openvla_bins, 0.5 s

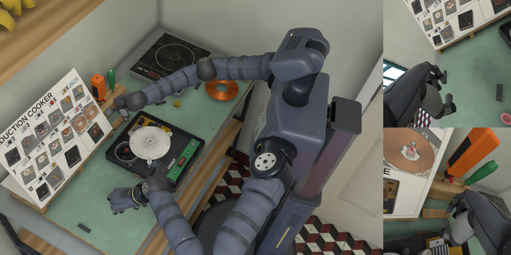R -285 -47 1719, -9 60 80, -52 -71 48, 7, tips 18 31 106, 18 63 108, 7 43 74, -10 40 66, -22 39 60. L -225 266 1408, -8 61 79, 98 20 -6, 14, tips 18 -26 107, 17 -67 108, 6 -44 74, -10 -40 66, -21 -39 59. Base. Camera 2253, 8 -61 -79

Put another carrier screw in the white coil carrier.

116 132 158 125 148 155 20 128 128 128 128 128 128 128 128 128 128 128 128 128 128 128 128 128 128 128 128 128 37 128 128 128 128 128 128 128 128 128 128 128 128 128 128 128 128 128 128
